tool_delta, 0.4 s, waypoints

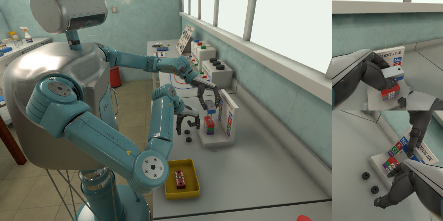R 68 493 657, 0 100 0, 93 0 37, 49, tips 15 3 125, 15 91 126, 7 44 74. L 160 407 696, 5 77 -64, -100 0 -8, 25, tips 15 -26 124, 21 -66 126, 5 -67 125. Base. Camera 561, -3 51 86, 100 6 0

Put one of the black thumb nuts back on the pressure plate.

R499501499500499500475t500517500i500481500m500500499 L492500507499501500486t502482495i500512496m500503499 B500500500
